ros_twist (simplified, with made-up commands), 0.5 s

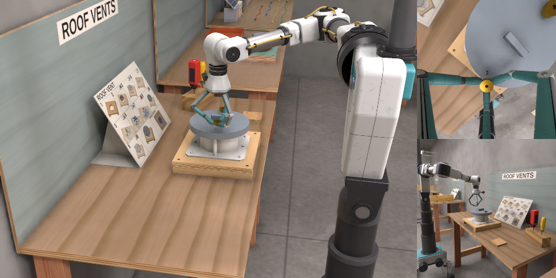R 445 -442 155, 0 1 -100, -96 -26 0, 21, tips 0 -16 166, 15 9 166, -15 9 166. Base. Camera 134 1033 850, 20 -88 -43, -97 -23 0

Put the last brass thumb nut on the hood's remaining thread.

twist: {linear: {x: 0.007, y: -0.006, z: -0.005}, angular: {x: 0.00, y: 0.00, z: 0.00}}
gripper: {position: 0.006}
thumb: {thumb_x: 0.000, thumb_y: 0.000, thumb_z: 0.000}
index: {index_x: 0.001, index_y: 0.000, index_z: 0.002}
middle: {middle_x: -0.001, middle_y: 0.002, middle_z: 0.002}
cmd_vel: {linear: {x: 0.000, y: 0.000}, angular: {z: 0.000}}
